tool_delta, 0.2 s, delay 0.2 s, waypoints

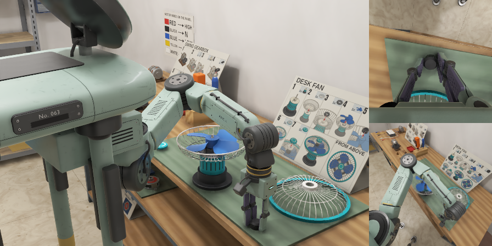R 181 673 960, 0 100 0, -65 0 76, 32. Base. Camera 704, -1 37 93, 100 2 0

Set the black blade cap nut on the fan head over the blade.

R500500484500500500488 B500500500
